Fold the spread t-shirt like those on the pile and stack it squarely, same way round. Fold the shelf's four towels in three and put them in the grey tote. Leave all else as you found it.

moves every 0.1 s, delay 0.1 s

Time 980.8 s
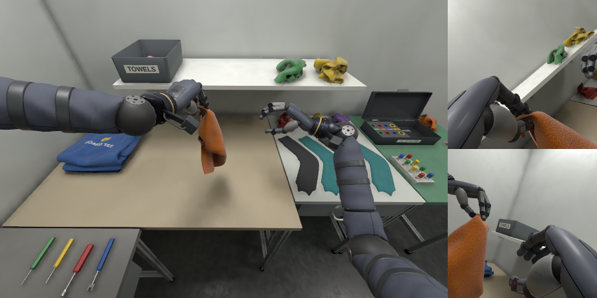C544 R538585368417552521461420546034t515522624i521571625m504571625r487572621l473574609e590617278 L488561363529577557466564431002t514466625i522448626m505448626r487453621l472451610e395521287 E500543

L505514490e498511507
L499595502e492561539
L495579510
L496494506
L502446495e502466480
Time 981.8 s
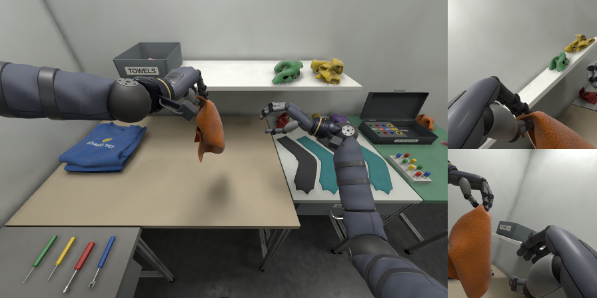C543 R537584369417552521462420546034t515522624i521571625m504571625r487572621l473574609e588618281 L487559363529577558465564432002t515466625i522448626m505448626r487453621l472451610e394516286 E500543

hold
hold
hold
L499500501
hold
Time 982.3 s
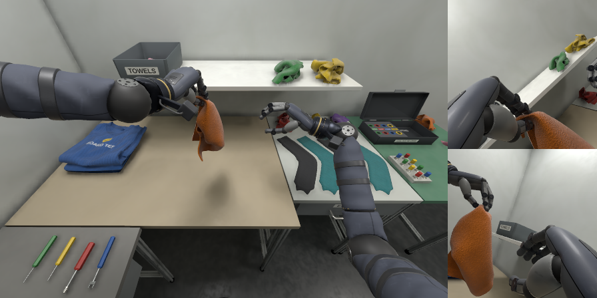C543 R537584369417551521462420546034t515522624i521571625m504571625r487572621l473574609e588618281 L487558363529576558465564432002t515466625i522448626m505448626r487453621l472451610e394516287 E500543

hold
hold
hold
hold
hold
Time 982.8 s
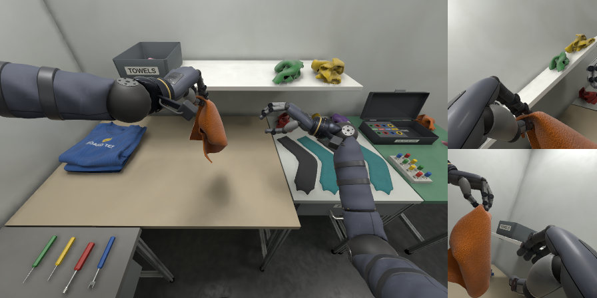C543 R537584369417551521462420546034t515522624i521571625m504571625r487572621l473574609e588618281 L487558363529576558465564432003t515466625i522448626m505448626r487453621l472451610e394516286 E500543

hold
hold
hold
hold
hold
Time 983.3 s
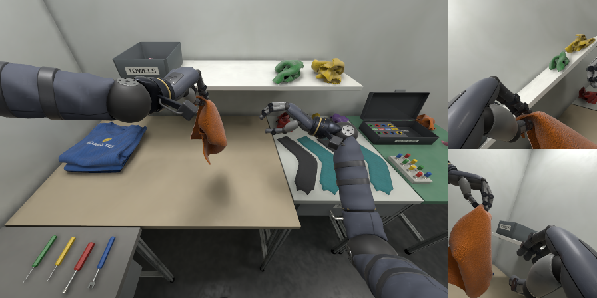C543 R537584369417551521462420546034t515522624i521571625m504571625r487572621l473574609e588618281 L487558363529576558465564432003t515466625i522448626m505448626r487453621l472451610e394516286 E500543

hold
hold
hold
hold
hold
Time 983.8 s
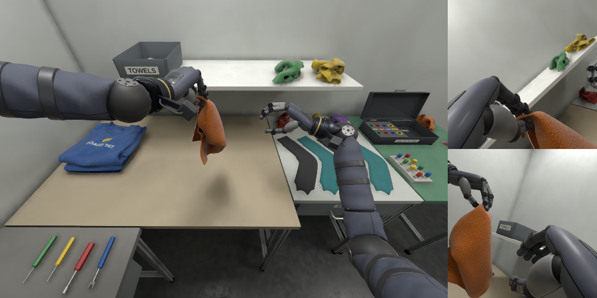C543 R537584369417552521462420546034t515522624i521571625m504571625r487572621l473574609e588618281 L487558363529577558465564432003t515466625i522448626m505448626r487453621l472451610e394516286 E500543

hold
hold
hold
hold
hold
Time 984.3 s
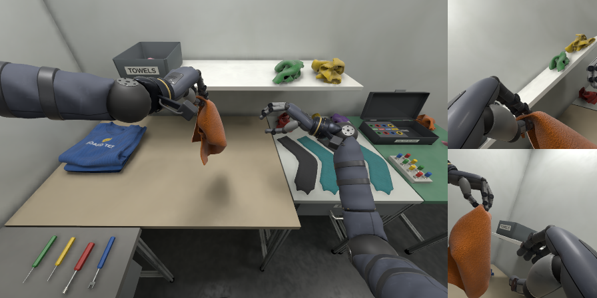C543 R537584369417552521462420546034t515522624i521571625m504571625r487572621l473574609e588618281 L487558363529577558465564432003t515466625i522448626m505448626r487453621l472451610e394516286 E500543

hold
hold
hold
hold
hold
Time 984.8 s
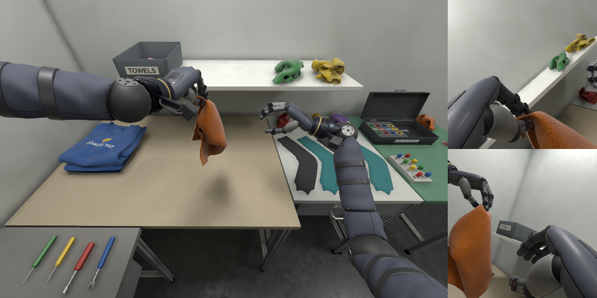C543 R537584369417552521462420546034t515522624i521571625m504571625r487572621l473574609e588618281 L487558363529577558465564432003t515466625i522448626m505448626r487453621l472451610e394516286 E500543

hold
hold
hold
hold
hold
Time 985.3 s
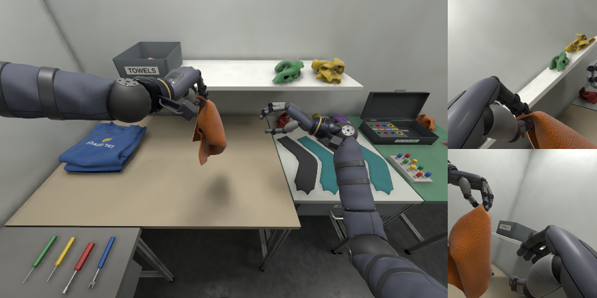C543 R537584369417552521462420546034t515522624i521571625m504571625r487572621l473574609e588618281 L487558363529577558465564432003t515466625i522448626m505448626r487453621l472451610e394516286 E500543

hold
hold
hold
hold
hold
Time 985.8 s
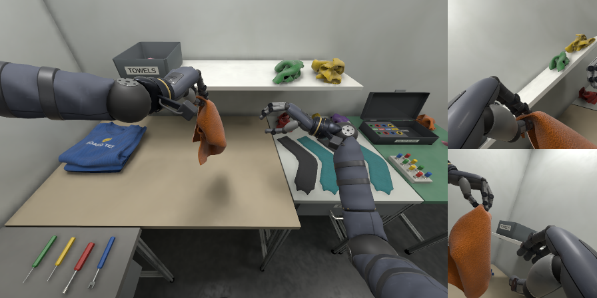C543 R537584369417552521462420546034t515522624i521571625m504571625r487572621l473574609e588618281 L487558363529577558465564432003t515466625i522448626m505448626r487453621l472451610e394516286 E500543

hold
hold
hold
hold
hold
hold
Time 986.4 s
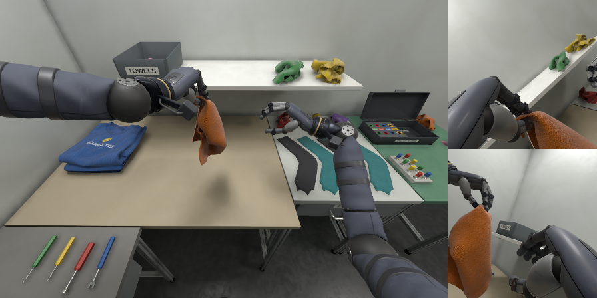C543 R537584369417552521462420546034t515522624i521571625m504571625r487572621l473574609e588618281 L487558363529577558465564432003t515466625i522448626m505448626r487453621l472451610e394516286 E500543

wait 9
R500500499t500497500i500503500m500503500r500503500l500503500 L499500499500502501500
R499502499498500501500 L498500498499505501500
R499503498496501502500 L497501497498509502500
R499504498495501503500 L496502497497512503500
R499505498494501503500 L495501497497514503500
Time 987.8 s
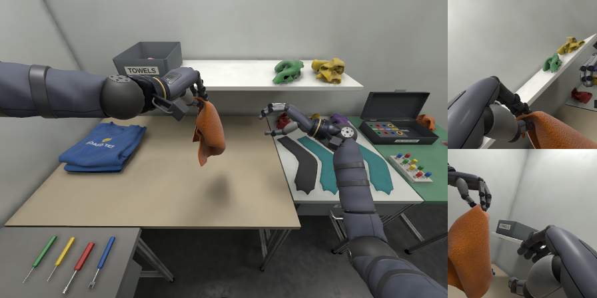C543 R537585368416551520464421549040t515520624i521574625m504574625r487575621l473577609e588618280 L487559362532578553457562434003t515466625i522448626m505448625r487453621l472451610e392516284 E500543

R498507497493502504500 L495501496497516503500
R498507497493502504500 L495501495497517504500
R499506497493501504500 L495502495497517504500
R499506497493501503500 L495502495496517504500
R499507498493502503500 L496502495496517504500
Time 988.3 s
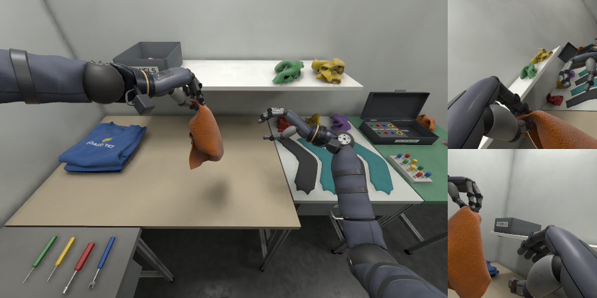C543 R536588367413547516471425560040t515519624i521574625m504574625r487575621l473577609e588621277 L484560359540583538435555448002t516466625i522448626m505449625r487453621l472451610e392511279 E500543

R499507498493502504500 L496501495496517504500e510491501
R498507497493502504500 L496502495496517504500e506498505
R498506497493502504500 L496503495496517504500m500510495e505502508
R498506497493501503500 L496503495497517504500e504505510
R499507497493501503500 L497502495497517504500e503508512
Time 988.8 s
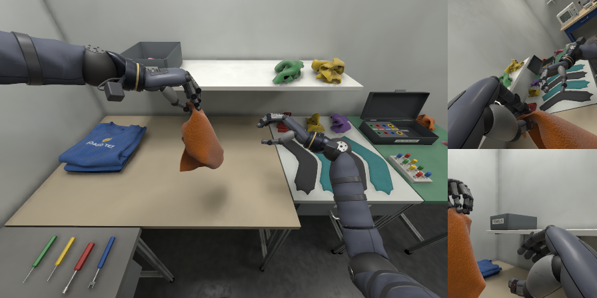C543 R535592365410543513478432570040t515519624i521574625m504574625r487575621l473577609e588623273 L482561356543588519418547468002t517466625i522448626m504450625r487453621l472451610e396507280 E500543

R499507497493502504500 L497502495498516505500e503509513
R498507497493502504500 L497502495499516506500e504509512
R498506497493501504500 L497502494500516506500e505509512
R498506497493501504500 L497502494501517506500e505510513
R499507497493502503500 L497503494501517506500e505510513
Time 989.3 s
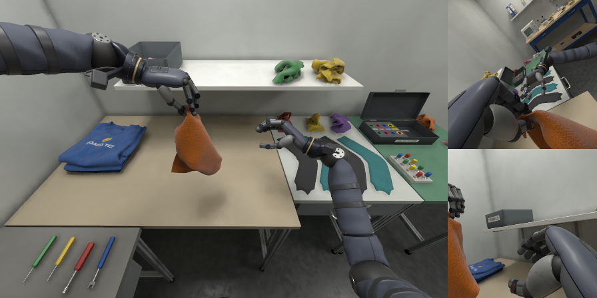C543 R534595364408537510485441579040t515519624i521574625m504574625r487575621l473577609e587625269 L480563353537593505407537494002t518466625i522448626m503450625r487453621l472451610e398512287 E500543

R499507497493502503500 L498503494500516506500e506510514
R499507497493501504500 L498502494500516506500e508509514
R498507497493501504500 L498502494501516507500e509509513
R498506498493502504500 L499502494501516507500e510509513
R499506497493502504500 L499502494501517506500
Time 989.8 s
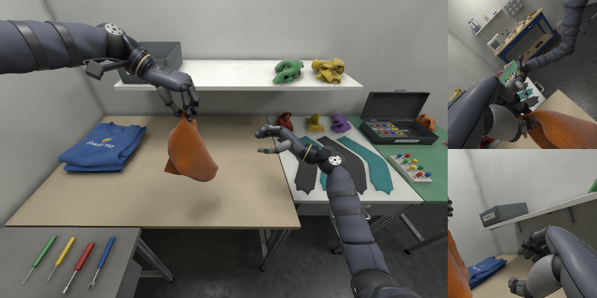C543 R533599362406532508491451587040t515519624i521574625m504574625r487575621l473577609e587627265 L478564349526597497406526523001t518466625i522448626m503451625r487453621l472451610e402517294 E500543

R499507497493501503500 L499502494501517506500
R499507497493501503500 L500502495500516507500
R499506497493502504500 L501501495501516507500
R498506497493502504500 L501501495502517505500
R498506497493502503500 L501501495503517503500
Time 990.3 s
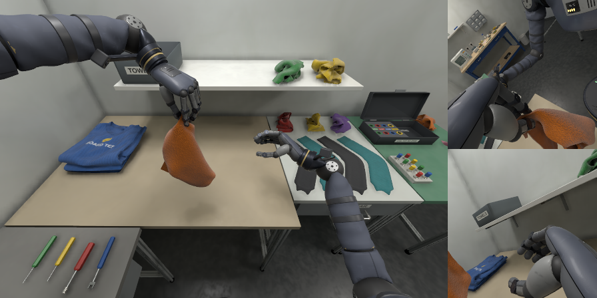C543 R532602361404526508497463593040t515519624i521574625m504574625r487575621l473577609e587629262 L478565346513599493416515552001t519466625i522448626m503451624r487453621l472451610e410518300 E500543

R498507497493502503500 L501501495504517503500
R498507497493501504500 L500501496504517503500
R498507497493501504500 L501500495504517503500
R499507497493502504500 L501501496504517503500
R498507496493502504500 L501501496504517503500
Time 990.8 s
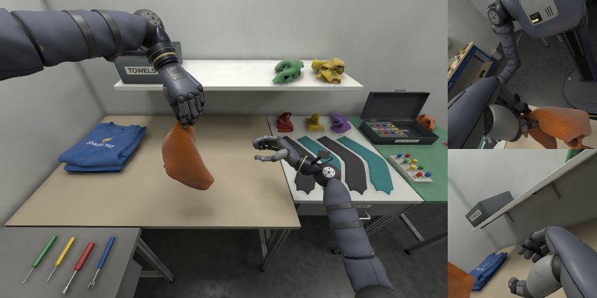C543 R531606359402521507502475597040t515519624i521574625m504574625r487575621l473577609e587630258 L478566344506600497436506576001t520466625i522448626m503452624r487453621l472451610e417518303 E500543

R498506496493501503500 L501500495504517503500
R498506497493501503500 L501500496504517503500
R499507497493502504500 L501500496504516503500e512494501
R498507497493502504500 L502501496504516503500
R499506497493501503500 L502500496504517503500
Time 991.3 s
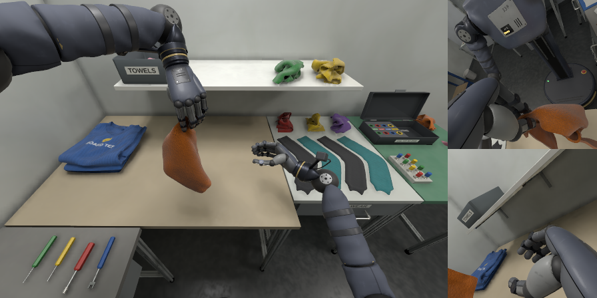C543 R530609357401515508506489599040t515519624i521574625m504574625r487575621l473577609e586632255 L478567342501600504462497593001t521466625i522448626m503452624r487453621l472451610e423517304 E500543

R499506497493501503500 L502500497504516503500
R499505498494501503500 L502500498503513502500e510493498
R499504498496501502500 L501500498502510502500
R499502498498501502500 L501499499502507501500
L500499499
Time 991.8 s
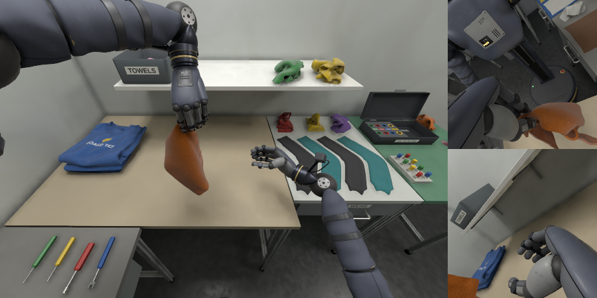C543 R530612356401510509509499600040t515519624i521574625m504574625r487575621l473577609e586632252 L479567341498600509486491599000t521466625i522448626m503453624r487453621l472451610e428514304 E500543

R499500500499500500500
hold
hold
L501500500
hold
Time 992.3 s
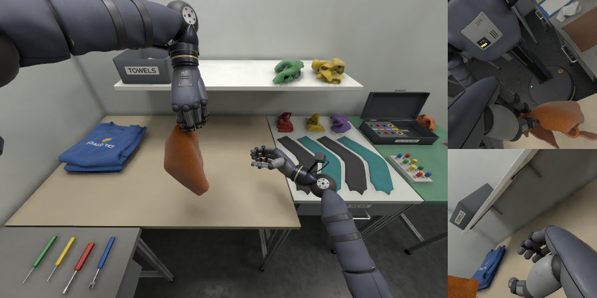C543 R530612356401510509509500600040t515519624i521574625m504574625r487575621l473577609e586632252 L479567341499599510488490599000t521466625i522448626m503453624r487453621l472451610e429514304 E500543

L500500501
L499501502
hold
hold
hold
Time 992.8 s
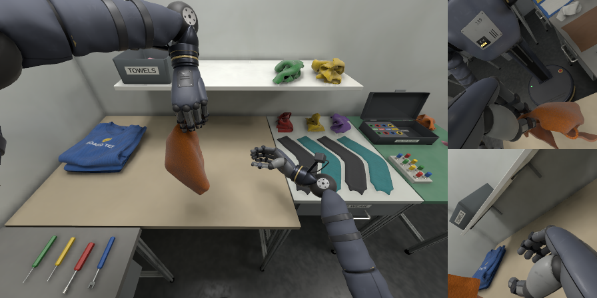C543 R530612356401510509509500600040t515519624i521574625m504574625r487575621l473577609e586632252 L479567342499599510487490599000t521466625i522448626m503453624r487453621l472451610e429514304 E500543

hold
hold
L500500500
hold
hold
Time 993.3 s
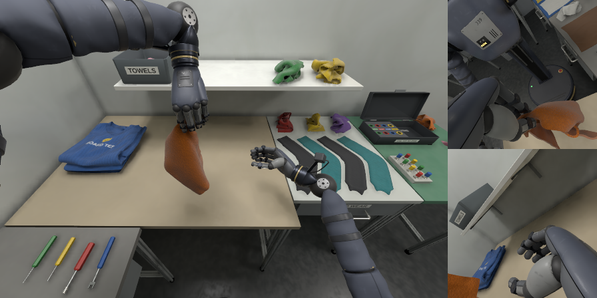C543 R530612356401510509509500600040t515519624i521574625m504574625r487575621l473577609e586632252 L479567342499599510487490599000t521466625i522448626m503453624r487453621l472451610e429514304 E500543

hold
hold
hold
hold
hold
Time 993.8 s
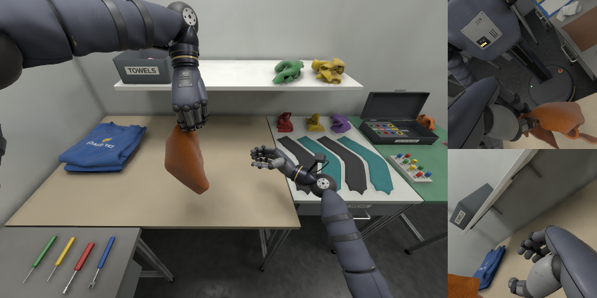C543 R530612356401510509509500600040t515519624i521574625m504574625r487575621l473577609e586632252 L479567342499599510487490599000t521466625i522448626m503453624r487453621l472451610e429514304 E500543

hold
hold
hold
hold
hold
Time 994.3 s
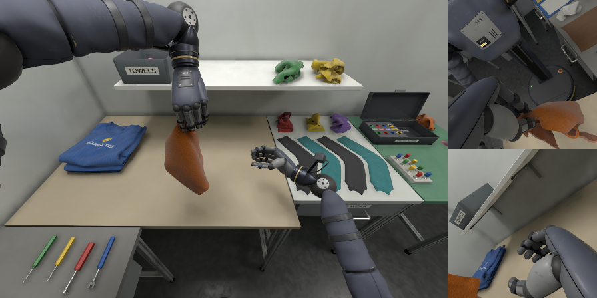C543 R530612356401510509509500600040t515519624i521574625m504574625r487575621l473577609e586632252 L479567342499599510487490599000t521466625i522448626m503453624r487453621l472451610e429514304 E500543

hold
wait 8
R500500500500498500500 L501500499500502500500
R499500500500496501500 L503499498501504500500
R498500501500493501500 L505499496501506500500
R497500501500489501500 L507499495501508500500t499461481
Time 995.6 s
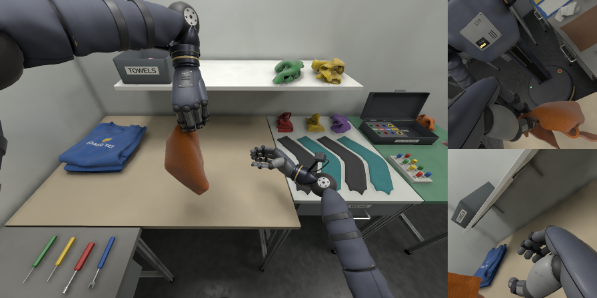C543 R529612356401510506506500600040t515519624i521574625m504574625r487575621l473577609e586632253 L479567341499599510490489599000t521466625i522448626m503453624r487453621l472451610e429514304 E500543

R497500502500487501500 L508499494502509500500
R496500502499486502500 L509499494502511500500
R496500501499485502500 L509499493502511500500
R496500501500485502500 L509499493502511500500
R496500502500486501500 L509499493502511500500
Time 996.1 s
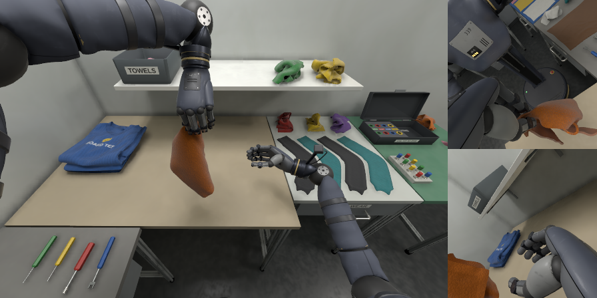C543 R528612356401507485485501599040t515519624i521574625m504574625r487575621l473577609e586629263 L483567339501599513506487599000t522465625i522447626m503453624r487453621l472451610e432513304 E500543

R495500502499486501500 L509499493501511499500
R495500501499485502500 L509499493502511499500
R495500501499485502500 L509499493502511500500e508494497
R494500501500485501500 L510499493502511500500
R495500501500486501500 L510499493502511500500
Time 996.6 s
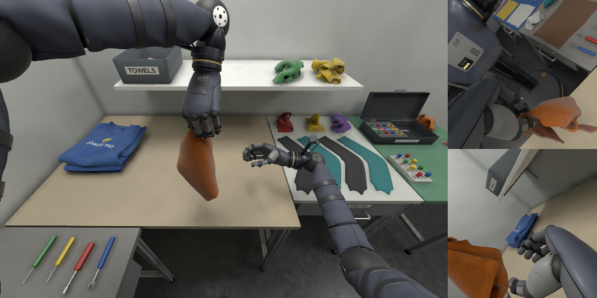C543 R526612356409503458458501591040t515519624i521574625m504574625r487575621l473577609e584623277 L488566335505599516525483595000t522465625i522447626m503453624r487453621l472451610e435511303 E500543

R496500501499487501500 L508499494502511500500
R496499501499488502500 L506499495501509500500
R496500501500491501500 L505499496501506500500
R497500500500495500500 L504499497501504499500
R499500500500498500500
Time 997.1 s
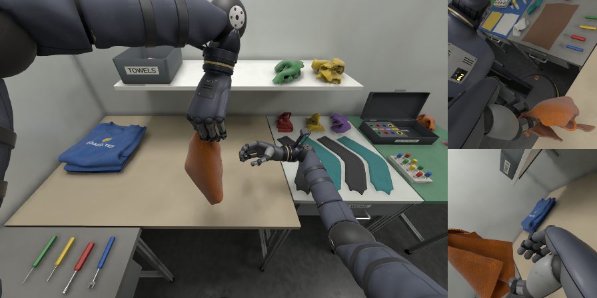C543 R524612356422500437437500578040t515519624i521574625m504574625r487575621l473577609e579615289 L493566332508598517542481589000t523465625i522447626m504453624r487453621l472451610e438509303 E500543

R500500499500499500500 L500500499500501500500
hold
hold
hold
hold
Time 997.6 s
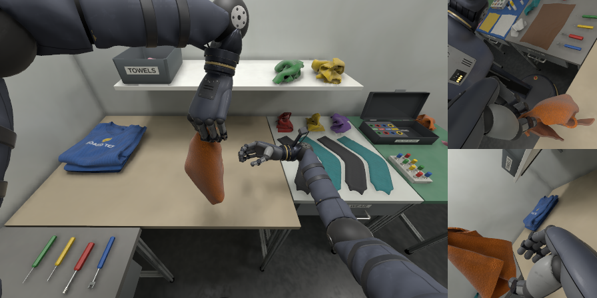C543 R523612355424500435435500576040t515519624i521574625m504574625r487575621l473577609e578614290 L494566331509598518545480587000t523465625i522447626m504453624r487453621l472451610e438509303 E500543

hold
L499499499
hold
hold
hold
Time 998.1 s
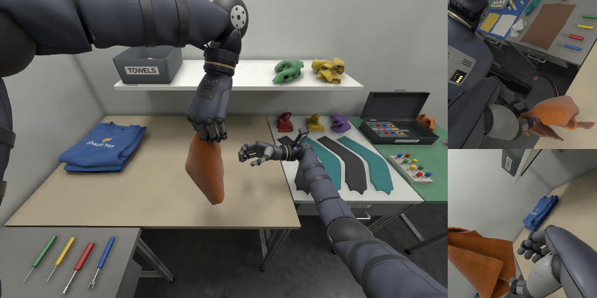C543 R523612355424500435435500576040t515519624i521574625m504574625r487575621l473577609e578614290 L493566331509598518545480587000t523465625i522447626m504453624r487453621l472451610e438509303 E500543

hold
hold
L500500500
hold
hold
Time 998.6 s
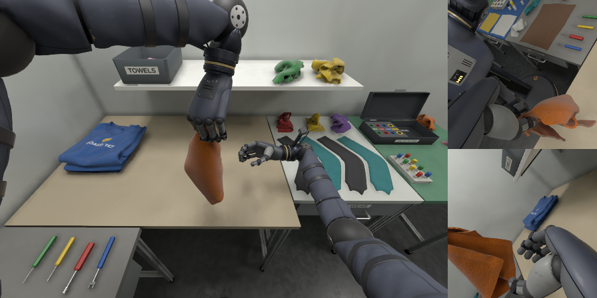C543 R523612355424500435435500576040t515519624i521574625m504574625r487575621l473577609e578614290 L493566331509598518545480587000t523465625i522447626m504453624r487453621l472451610e438509303 E500543

hold
hold
hold
hold
hold
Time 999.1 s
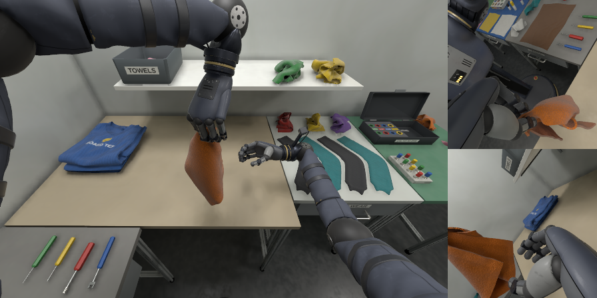C543 R523612355424500435435500576040t515519624i521574625m504574625r487575621l473577609e578614290 L493566331509598518545480587000t523465625i522447626m504453624r487453621l472451610e438509303 E500543

hold
hold
hold
hold
hold
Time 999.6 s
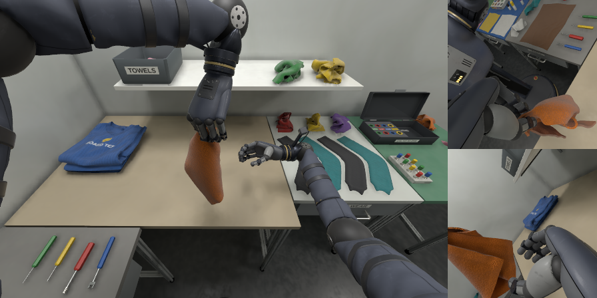C543 R523612355424500435435500576040t515519624i521574625m504574625r487575621l473577609e578614290 L493566331509598518545480587000t523465625i522447626m504453624r487453621l472451610e438509303 E500543

hold
hold
hold
hold
hold
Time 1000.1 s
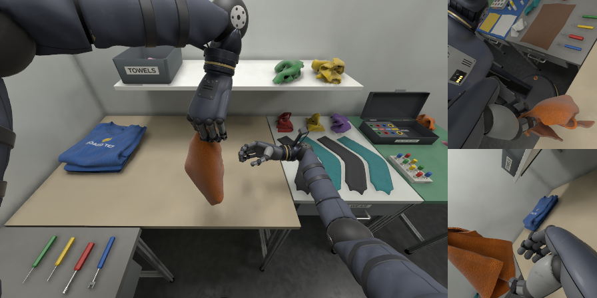C543 R523612355424500435435500576040t515519624i521574625m504574625r487575621l473577609e578614290 L493566331509598518545480587000t523465625i522447626m504453624r487453621l472451610e438509303 E500543

hold
hold
hold
hold
hold
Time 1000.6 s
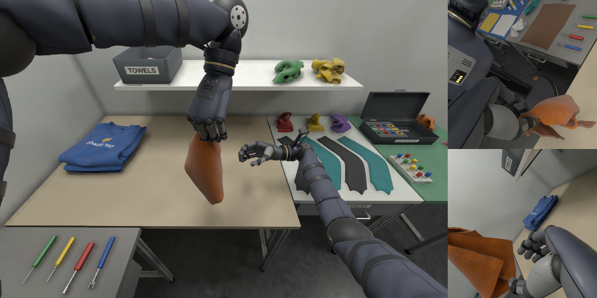C543 R523612355424500435435500576040t515519624i521574625m504574625r487575621l473577609e578614290 L493566331509598518545480587000t523465625i522447626m504453624r487453621l472451610e438509303 E500543

hold
hold
R497499500501499500500t500498500i500502500m500502500r500502500l500502500
R494499501501498499500
R489499501501496499500
R485498500501495499500
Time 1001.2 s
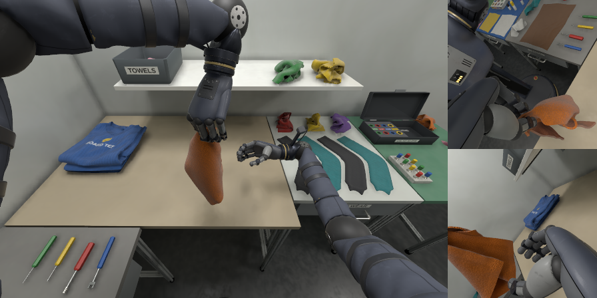C543 R522612356426501433433500574043t515518624i521576625m504576625r487576621l473578609e578614291 L493566331509598518545480587000t523465625i522447626m504453624r487453621l472451610e438509303 E500543

R481497499502493498500
R480497498502492498500
R479496498502493498500
R479497497502493498500
R478496496502493498500
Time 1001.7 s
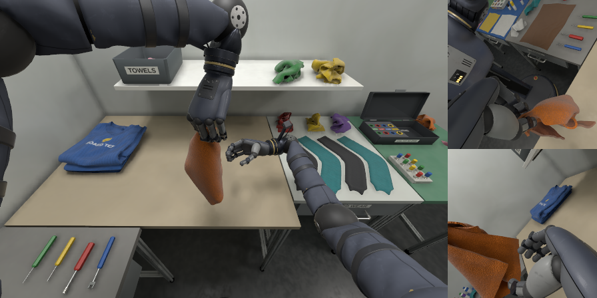C543 R512610355435506424424500565044t515518624i521576625m504576625r487576621l473579609e571609297 L493566331509598518545480587000t523465625i522447626m504453624r487453621l472451610e438509303 E500543

R478496494502493499500
R478495491502492499500e490492507
R480495488502493499500e497495504
R487497485501496499500e504505496
R495499482500498499500e511512490
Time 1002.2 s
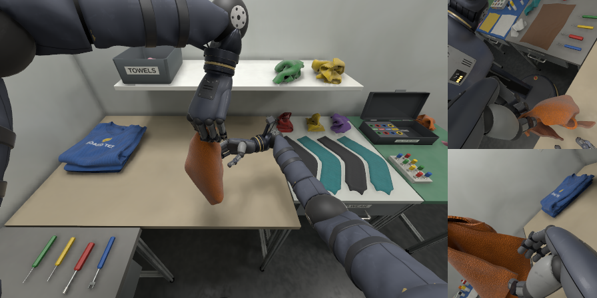C543 R502609351445509417416500555044t515518624i521576625m504576625r487576621l473579609e565605301 L493566331509598518545480587000t523465625i522447626m504453624r487453621l472451610e438509303 E500543

R500499480500499500500e516513487
R501499481e515512486
R500499485
R499500489
hold
